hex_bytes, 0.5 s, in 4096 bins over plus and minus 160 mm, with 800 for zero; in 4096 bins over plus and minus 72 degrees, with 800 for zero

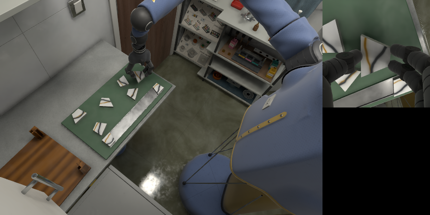R -43 914 726, 1 100 1, 92 -1 39, 44, tips 0 -35 176, 15 32 178, -15 32 178. Base. Camera 985, 7 87 49, 100 -8 0

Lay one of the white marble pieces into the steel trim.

3E592387080D7FBCABCEE8007DB803800810802800810803800800800
